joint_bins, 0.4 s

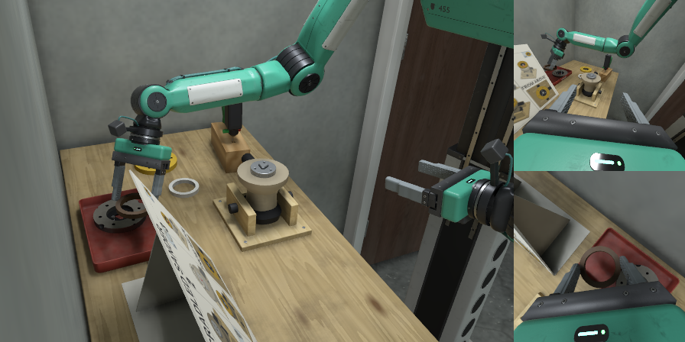R joints 12 21 4 76 40 -69 134, 616 -399 129, 40 27 -88, 56 -83 0, 76. L joints -18 25 -22 118 93 -61 97, 301 28 292, 0 -99 -17, -100 0 0, 85. Torso joints 930. Base. Camera 954 381 710, -56 -65 -52, -77 63 4

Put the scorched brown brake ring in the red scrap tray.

153 123 124 67 132 154 97 155 128 128 128 128 128 128 128 197 128 128 128 128
